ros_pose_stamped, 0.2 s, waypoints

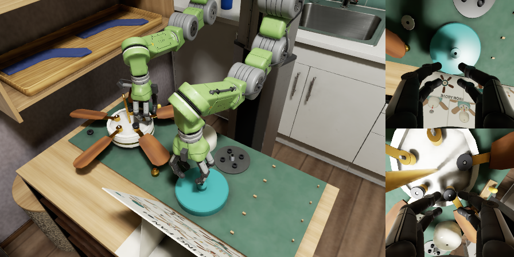R 496 13 109, -1 0 -100, -74 -68 1, 32, tips 18 -24 147, 18 24 147, -18 23 146, -18 -24 146. L 535 349 139, 0 0 -100, -50 87 0, 31, tips 19 23 146, 18 -24 147, -18 -23 146, -18 24 147. Base. Camera 812 760 786, -41 -59 -69, -81 59 -3
right_pose: {position: {x: 0.4961, y: 0.0132, z: 0.1093}, orientation: {x: 0.916, y: -0.402, z: -0.002, w: 0.002}}
right_gripper: {position: 0.0317}
right_thumb: {thumb_x: 0.0181, thumb_y: -0.0237, thumb_z: 0.1466}
right_index: {index_x: 0.0184, index_y: 0.0239, index_z: 0.1468}
right_middle: {middle_x: -0.0184, middle_y: 0.0234, middle_z: 0.1462}
right_ring: {ring_x: -0.0184, ring_y: -0.0240, ring_z: 0.1464}
left_pose: {position: {x: 0.5352, y: 0.3486, z: 0.1387}, orientation: {x: -0.259, y: 0.966, z: 0.001, w: 0.001}}
left_gripper: {position: 0.0309}
left_thumb: {thumb_x: 0.0188, thumb_y: 0.0234, thumb_z: 0.1462}
left_index: {index_x: 0.0184, index_y: -0.0235, index_z: 0.1470}
left_middle: {middle_x: -0.0184, middle_y: -0.0231, middle_z: 0.1460}
left_ring: {ring_x: -0.0184, ring_y: 0.0238, ring_z: 0.1470}
base: {forward: 0.0000, left: 0.0000, turn_left: 0.000}

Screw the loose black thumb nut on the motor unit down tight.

right_pose: {position: {x: 0.4971, y: 0.0132, z: 0.1086}, orientation: {x: 0.915, y: -0.403, z: -0.003, w: 0.002}}
right_gripper: {position: 0.0181}
right_thumb: {thumb_x: 0.0181, thumb_y: -0.0148, thumb_z: 0.1467}
right_index: {index_x: 0.0184, index_y: 0.0149, index_z: 0.1468}
right_middle: {middle_x: -0.0184, middle_y: 0.0154, middle_z: 0.1462}
right_ring: {ring_x: -0.0184, ring_y: -0.0160, ring_z: 0.1464}
left_pose: {position: {x: 0.5350, y: 0.3485, z: 0.1389}, orientation: {x: -0.259, y: 0.966, z: 0.001, w: 0.001}}
left_gripper: {position: 0.0312}
left_index: {index_x: 0.0184, index_y: -0.0234, index_z: 0.1470}
left_middle: {middle_x: -0.0184, middle_y: -0.0234, middle_z: 0.1461}
left_ring: {ring_x: -0.0184, ring_y: 0.0236, ring_z: 0.1462}
